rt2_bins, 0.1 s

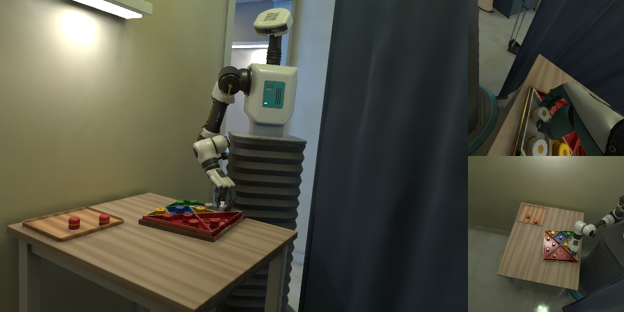R 266 -186 846, 1 0 -100, 68 73 1, 25, tips 15 25 124, 24 65 125, 6 65 125, -10 44 56, -22 42 50. Base. Camera 1508 -287 1206, -99 10 -14, 9 99 9

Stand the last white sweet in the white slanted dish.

0 128 128 127 128 128 128 226 128 128 128 128 128 128 128 128 128 128 128 128 128 128 128 128 128 128
